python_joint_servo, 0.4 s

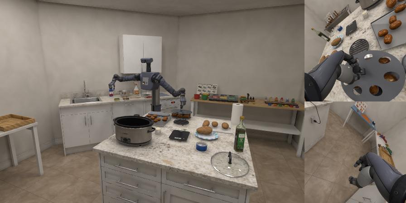R joints 63 69 -54 117 68 -72 30, 520 -291 288, 0 -1 -100, 97 26 0, 22, tips 15 21 124, 15 73 126, 7 43 74, -10 40 66, -21 39 59. L joints -39 29 78 101 56 -75 -12, 149 702 142, 0 0 -100, -76 -65 0, 22, tips 15 -29 124, 24 -65 126, 6 -66 125, -10 -42 56, -22 -41 51. Torso joints 867. Base. Camera 1956 1990 715, -69 -69 -22, -71 71 0
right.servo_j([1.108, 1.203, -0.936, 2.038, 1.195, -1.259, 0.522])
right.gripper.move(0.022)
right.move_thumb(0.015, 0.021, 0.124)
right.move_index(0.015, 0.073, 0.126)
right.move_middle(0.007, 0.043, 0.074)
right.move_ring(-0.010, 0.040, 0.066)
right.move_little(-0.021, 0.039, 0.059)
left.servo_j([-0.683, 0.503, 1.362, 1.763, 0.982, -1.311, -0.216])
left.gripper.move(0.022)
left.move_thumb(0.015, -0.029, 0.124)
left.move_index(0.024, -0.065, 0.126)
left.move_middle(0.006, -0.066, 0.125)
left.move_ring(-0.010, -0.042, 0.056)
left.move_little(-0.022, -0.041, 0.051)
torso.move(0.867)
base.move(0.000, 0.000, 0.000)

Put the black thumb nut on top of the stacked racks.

right.move_middle(0.007, 0.043, 0.075)
right.move_little(-0.022, 0.039, 0.059)
left.servo_j([-0.673, 0.496, 1.344, 1.752, 0.971, -1.293, -0.223])
left.gripper.move(0.007)
left.move_thumb(0.017, -0.044, 0.120)
left.move_index(0.022, -0.056, 0.123)
left.move_middle(0.006, -0.058, 0.122)
left.move_ring(-0.010, -0.043, 0.055)
left.move_little(-0.021, -0.041, 0.052)
